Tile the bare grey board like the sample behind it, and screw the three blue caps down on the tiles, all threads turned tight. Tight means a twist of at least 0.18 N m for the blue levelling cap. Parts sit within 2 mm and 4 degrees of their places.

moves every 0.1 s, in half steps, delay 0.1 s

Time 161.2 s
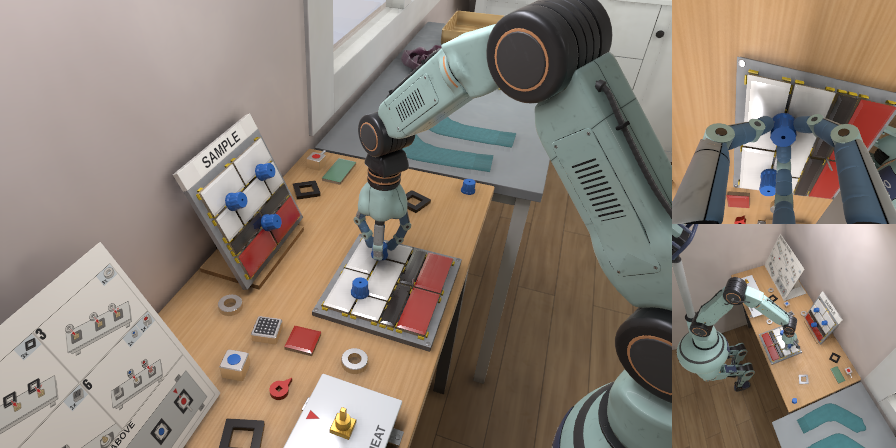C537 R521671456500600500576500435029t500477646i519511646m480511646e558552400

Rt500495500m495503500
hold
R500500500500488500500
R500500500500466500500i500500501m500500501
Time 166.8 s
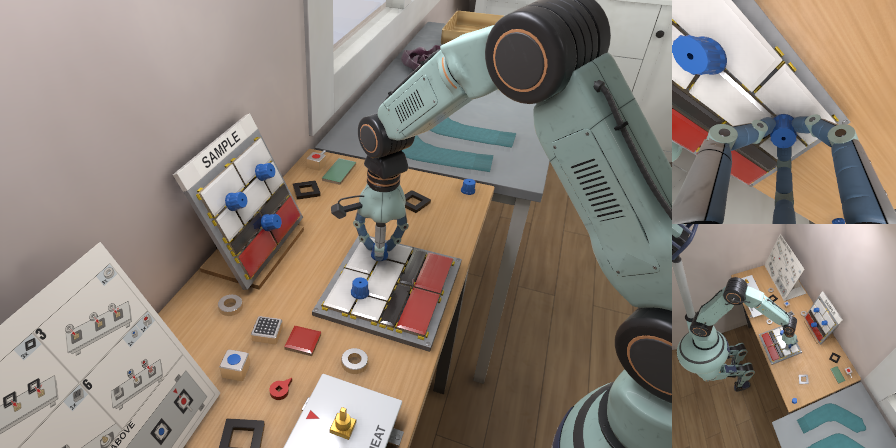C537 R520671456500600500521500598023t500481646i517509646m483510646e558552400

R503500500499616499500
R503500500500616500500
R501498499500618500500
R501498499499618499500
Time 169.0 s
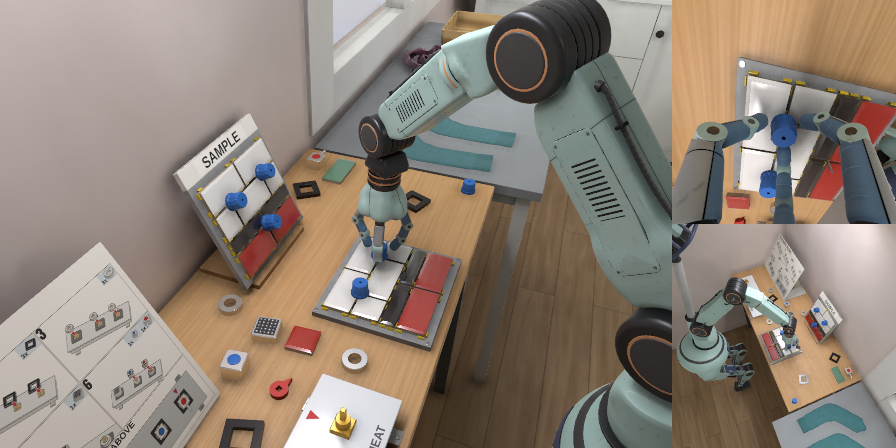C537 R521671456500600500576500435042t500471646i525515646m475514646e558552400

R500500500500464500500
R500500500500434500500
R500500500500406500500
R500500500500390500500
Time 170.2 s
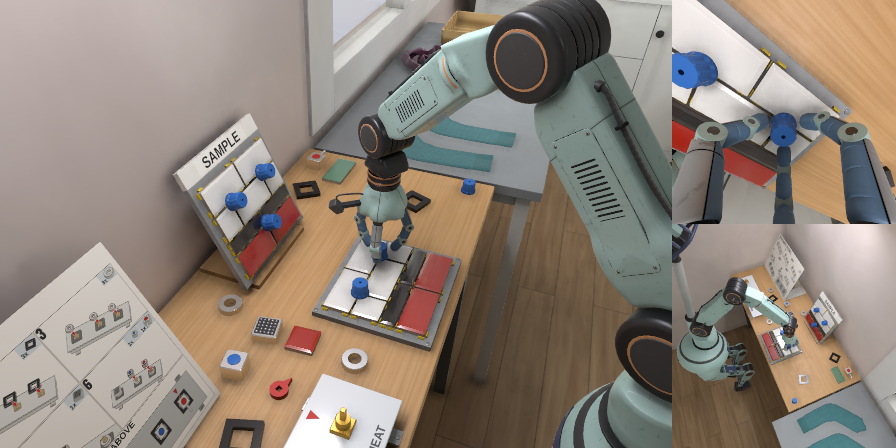C537 R521671456500600500516500599042t500471646i525515646m475514646e558552400

R500500500499386501500
R500500500500384500500
R500500500500382500500
R500500500500384500500
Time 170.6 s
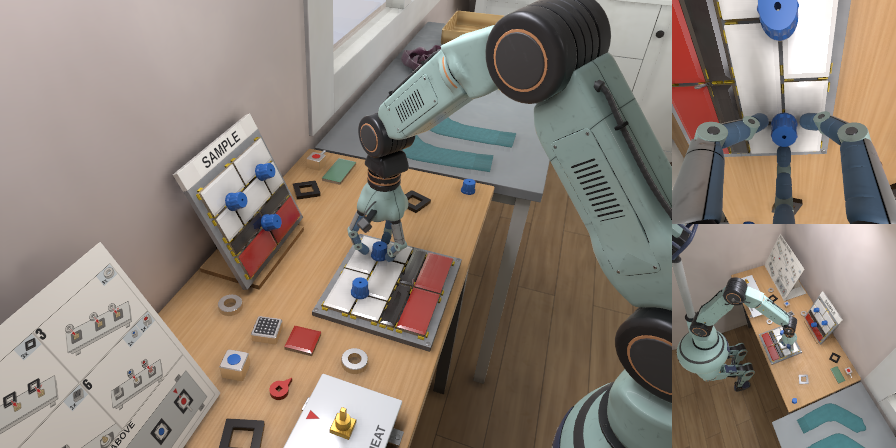C537 R521671456500600500434500576042t500471646i525515646m475514646e558553400

R500500500501384501500
R500500500501384501500
R500500500500384500500
R500500500500386500500
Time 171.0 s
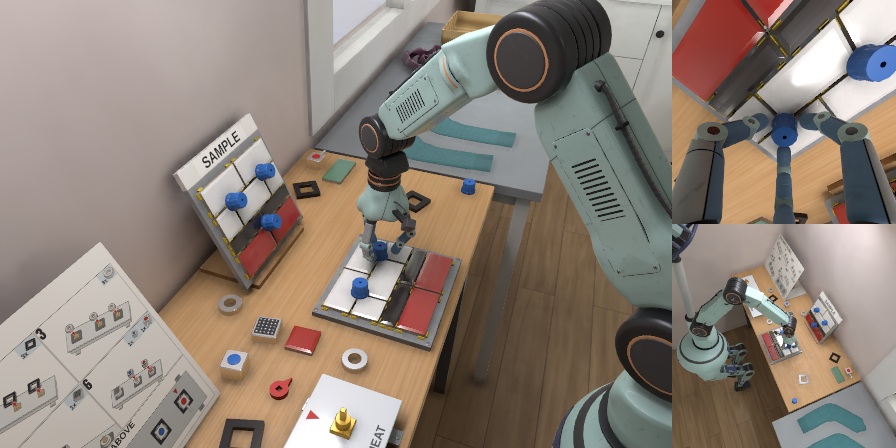C537 R521671456500600500400500497042t500471646i525515646m475514646e558552400

R500500500500384500500
R500500500500384500500
R500500500500384500500
R500500500500384500500
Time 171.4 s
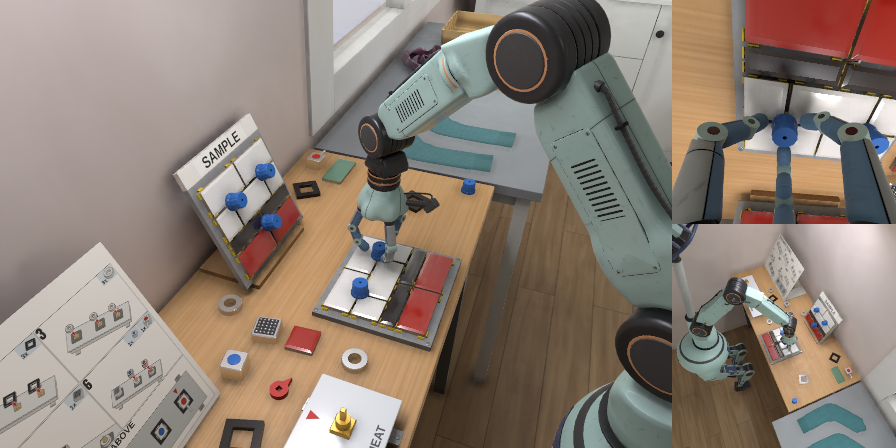C537 R521671456500600500438500422042t500471646i525515646m475514646e558553400

R500500500499382501500
R500500500499396501500t500504500i497498500m504498500
R500500500501420501500
R500500500501450501500t500504500i497498500
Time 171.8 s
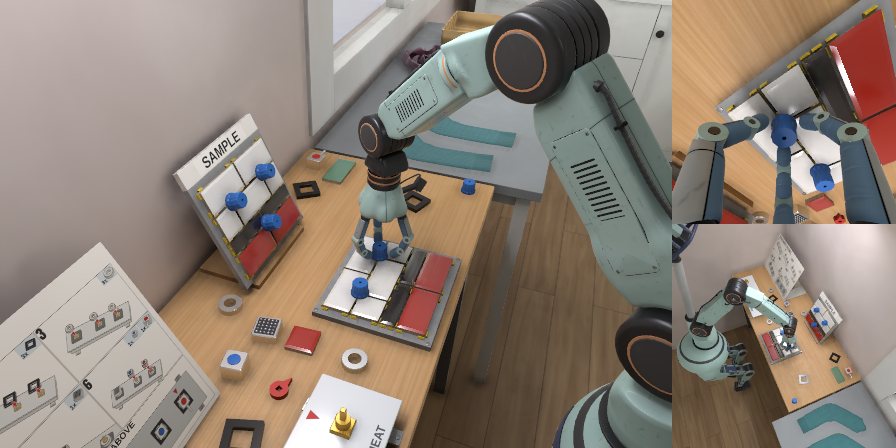C537 R521671456500600500513500401039t500473646i524514646m476514646e558553400

R501500499500478500500t500504500i497498500m504498500
Rt500504500i497498500m504498500
Rt500504500i496498500
R500500500500514500500t500504500i496498500m504498500
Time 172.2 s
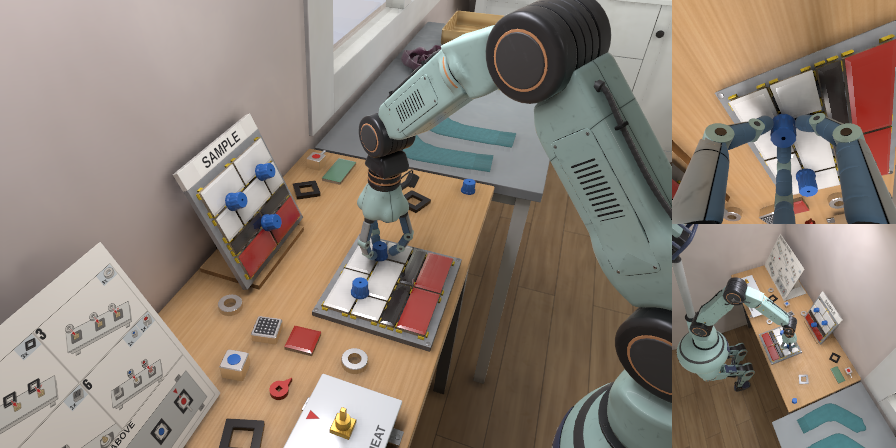C537 R521671456500600500529500404030t500478646i520512646m480511646e558553400

R500500500500536500500t500499500m499500500
R500500500500566500500i496498500m499500500
R500500500500594500500t500503499i497499499m503497499
R500500500500610500500t500510497i490495495m512493495
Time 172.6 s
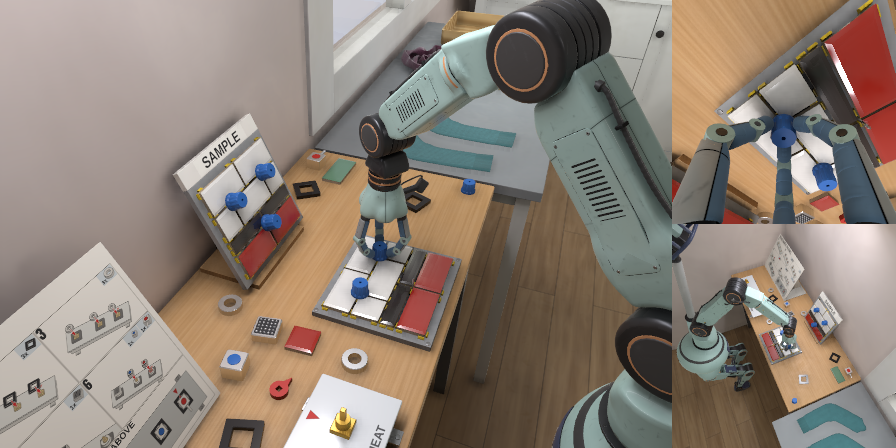C537 R521671456500600500493500400028t500477647i518510647m480512647e558552400

R499502501499618499500t500516493i483490490m519488490
R499502501499618499500t500516493i481489489m521486488
R500500500500616497500
R500500500501614499500t500515493i480490489m518486489
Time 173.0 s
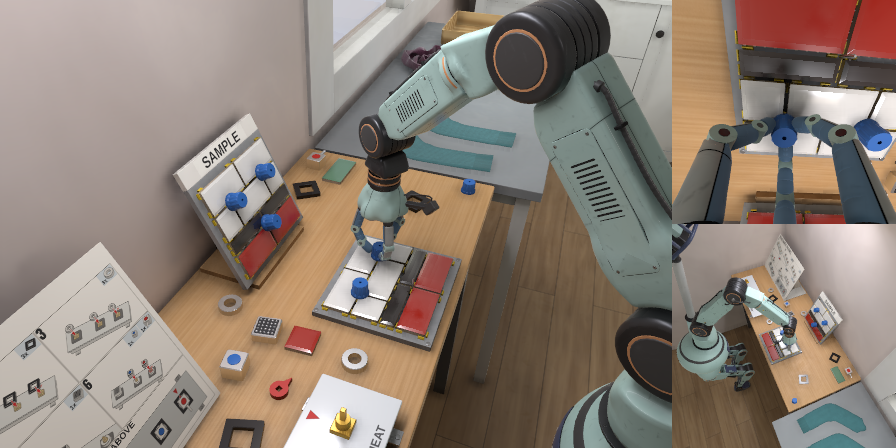C537 R520672456500600500419500442023t500481646i517509646m484512646e558553400

R501500501500616500500
R501500501500618500500
R501500501499616499500
R501500501499616499500
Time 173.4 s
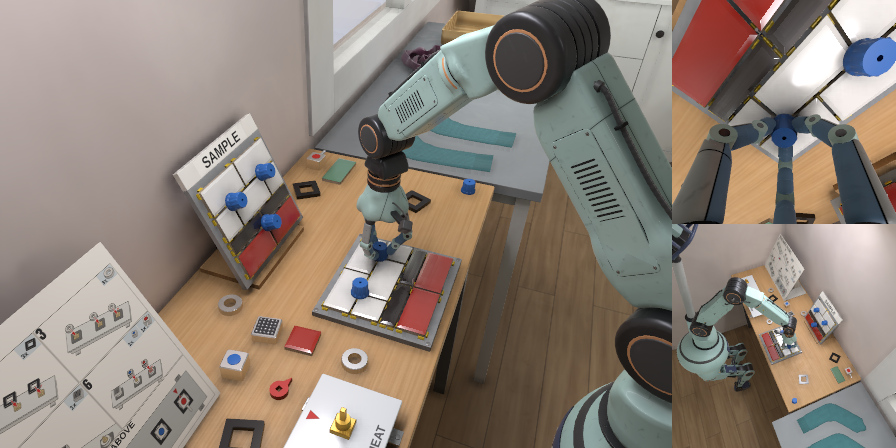C537 R520672456500600500403500526023t500481646i517509646m484512646e558553400

R501500501500616500500
R501500501500618500500
R501500501500616500500
R501500501499616499500
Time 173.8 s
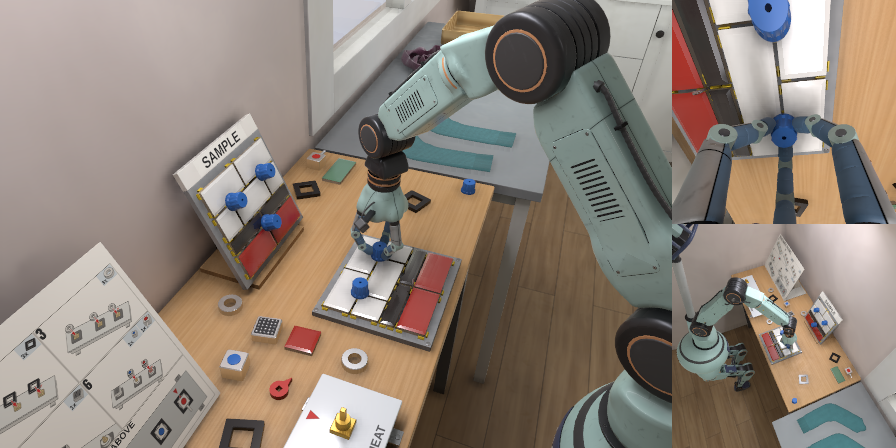C537 R520672456500600500458500591023t500481646i517509646m484512646e558553400

R501500501499614499500
R501500501501616499500
R501500501501618499500
R503500500500618500500i481492489m517486489
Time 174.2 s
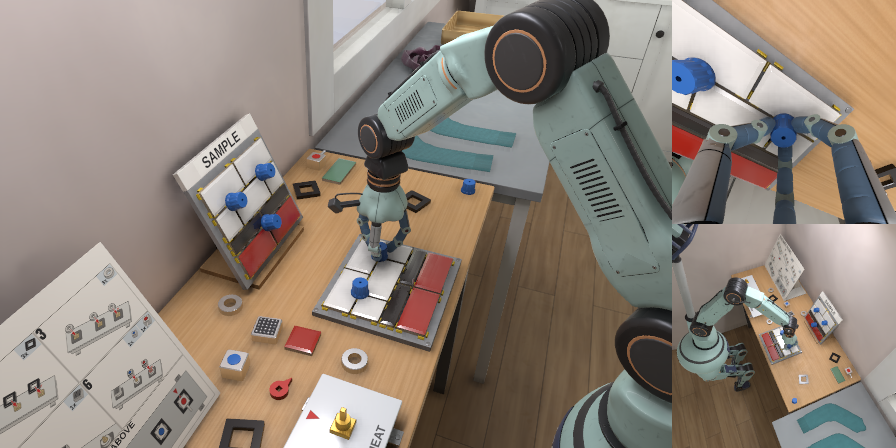C537 R520672456500600500543500590023t500481646i517509646m484511646e558553400

R503500500500616500500
R500500500499616499500
R500500500499618499500
R501500499501616499500
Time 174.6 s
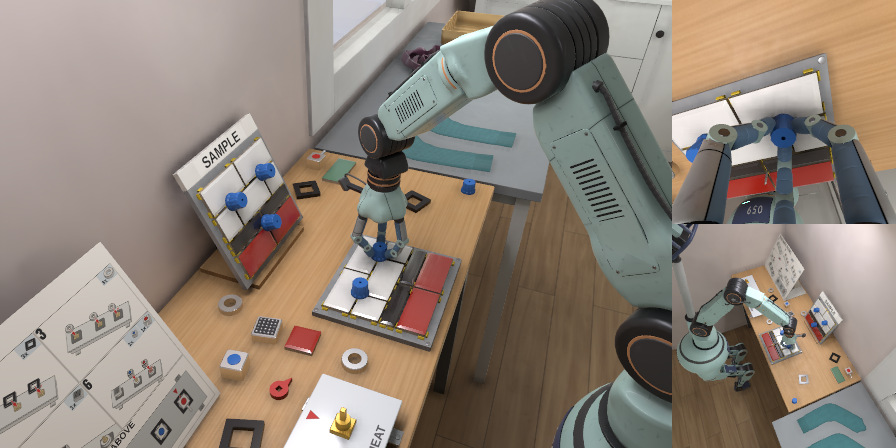C537 R520672456500600500597500524023t500481646i516509645m483511646e558553400

R501500499501616499500
R500500500500604500500
R500500500500580500500
R500500500499550499500
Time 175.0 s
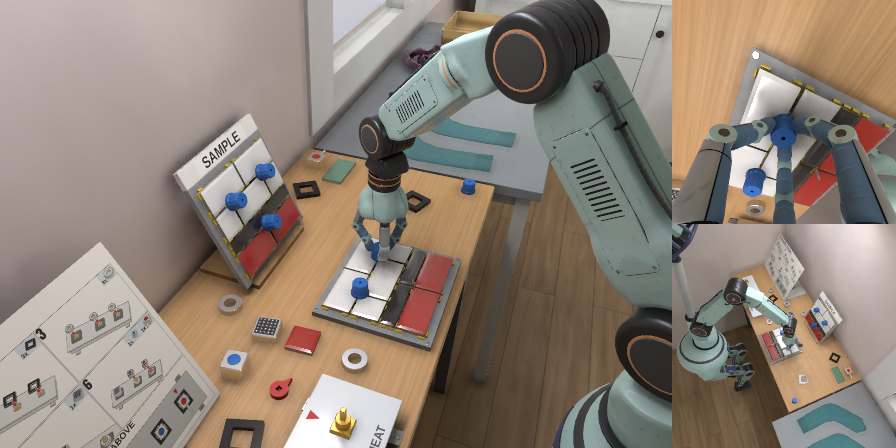C537 R521672456500600500585500447023t500481646i516509645m483511646e558553400

R500500500499522499500i483491490
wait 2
Rt500512494i487493493m514490492
Rt500504498i495497498m505496498
Rt500499500i501501500m499500500
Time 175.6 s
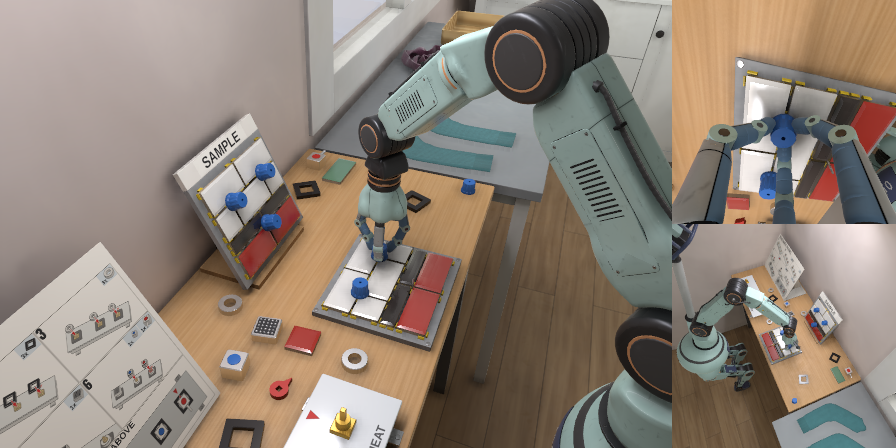C537 R521672456500600500576500435024t500480646i516510646m482511646e558553400

Rt500497500i503502500m497501500
Rt500495500i504502500m496502500
Rt500492500i507504500m493504500
Rm495503500
Rt500496500i505503501
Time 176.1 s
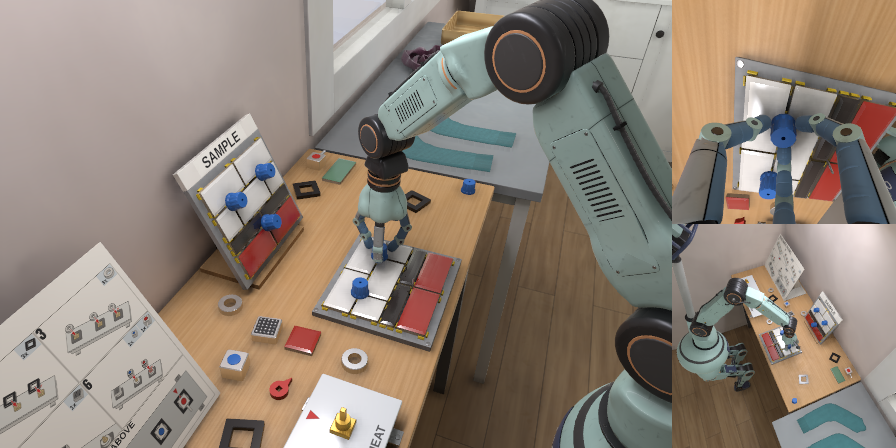C537 R521672456500600500576500435037t500473646i522513646m477514647e558553400

R500500500500498500500m499500500
R500500500500478500500
R500500500501454501500
R500500500501428501500
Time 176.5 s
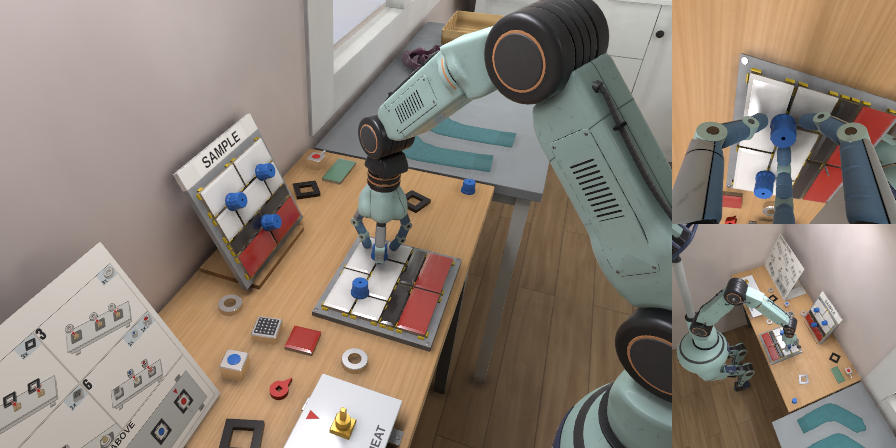C537 R521672456500600500583500444042t500471646i525515647m475515647e558553400

R500500500500406500500
R500500500500396500500
R500500500500394500500
R500500500500396500500
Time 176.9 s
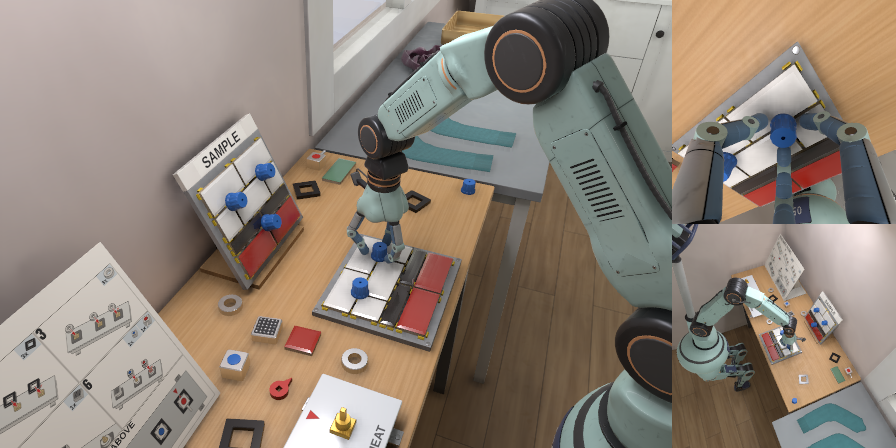C537 R521672456500600500599500511042t500471646i525515647m475515647e558553400

R500500500499394501500
R500500500499394501500
R500500500501396501500
R500500500501396501500
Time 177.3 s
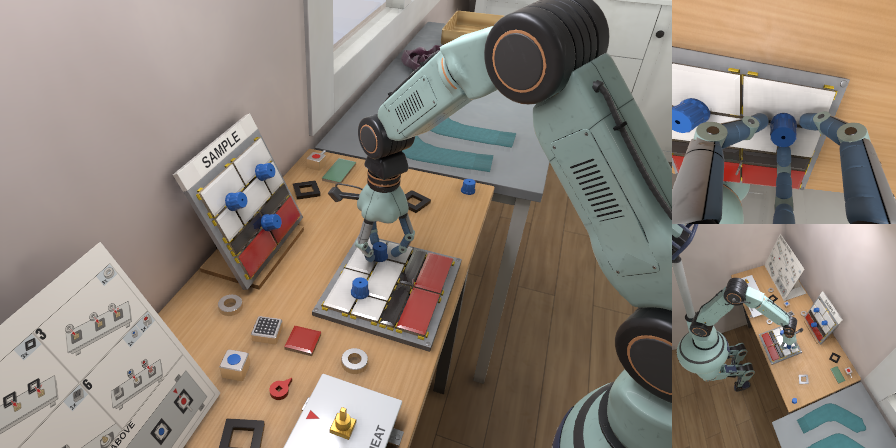C537 R521672456500600500561500579042t500471646i525515647m475515647e558553400

R500500500500394500500
R500500500500394500500
R500500500499394501500
R500500500499394501500
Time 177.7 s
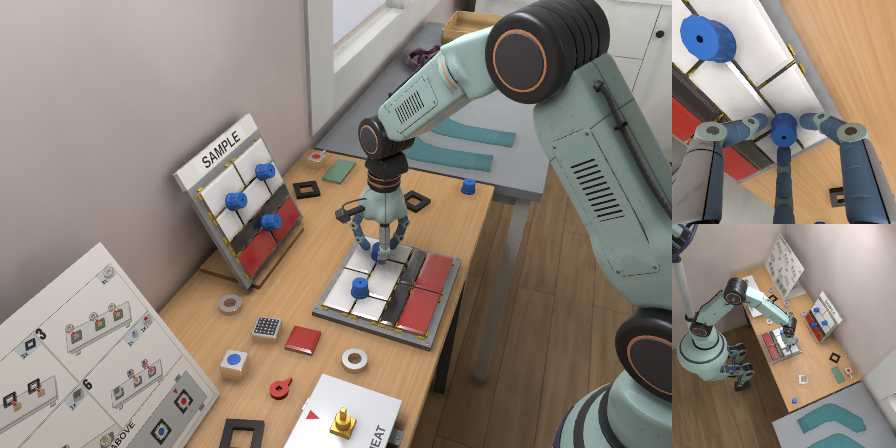C537 R521672456500600500485500599042t500471646i525515647m475515647e558553400

R500500500500396500500
R500500500500394500500
R500500500500394500500
R500500500500394500500
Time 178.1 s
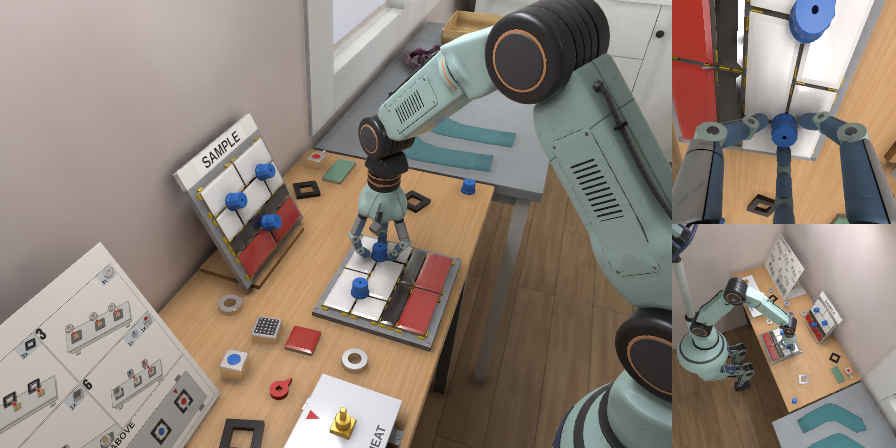C537 R521672456500600500419500559042t500471646i525515647m475515647e558553400

R500500500500394500500
R500500500501394501500
R500500500501398501500t500504500i496497500m504498500
R500500500500418500500
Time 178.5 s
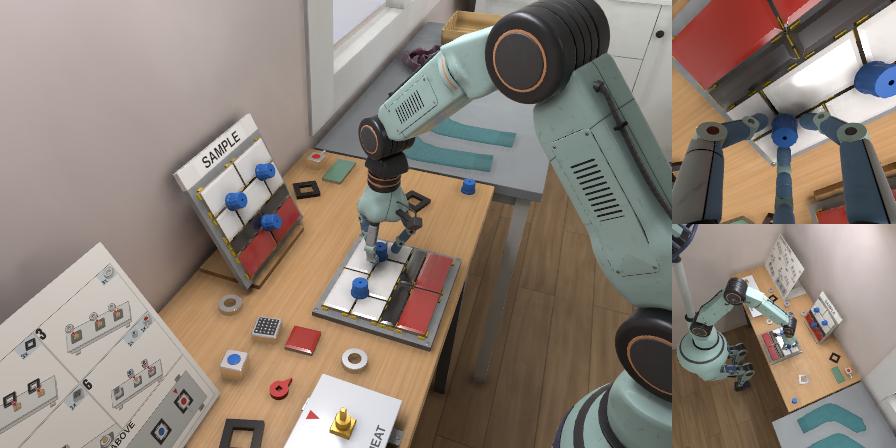C537 R521672456500600500401500483042t500471646i525515647m475514647e558553400

R500500500500440500500t500504500i496497500m504498500
R500500500500468500500t500504500i495498500m504497500
Rt500504500i495498500m504497500
Rt500504500i495498500m504497500
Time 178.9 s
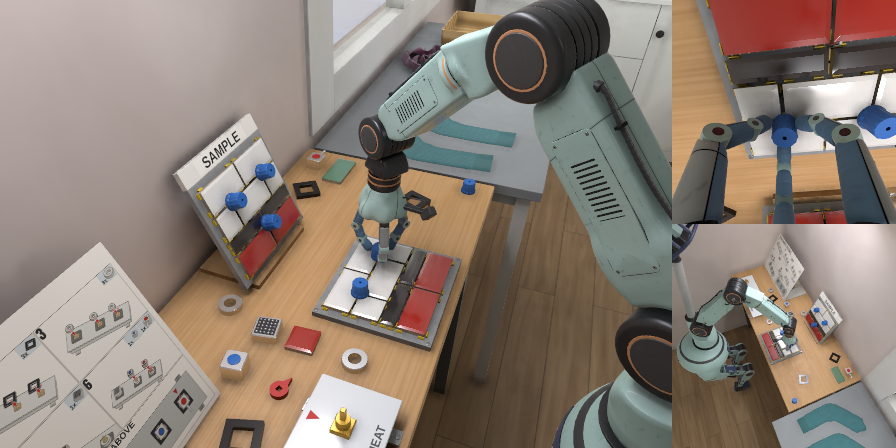C537 R521672456500600500415500448031t500476646i520511647m480512647e558553400

R500500500500504500500t500504501i495497500m505498500
R500500500500520500500t500504501i500499500m501500500
R500500500500540500500t500502499i495497498m505498498
R500502500500564500500t500508495i486493493m512492493
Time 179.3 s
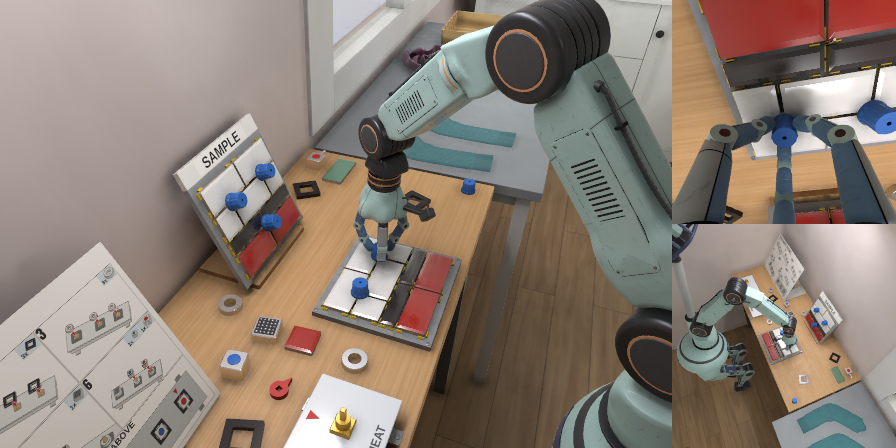C537 R521672456500600500410500457026t500480648i519510648m482511647e558553400

R500502500500584500500t500513492i478490488m519487488
R500500500499592499500t500515493i477490487m520486488
R501498501499592499500t500514494i478491488
R500498503500592500500
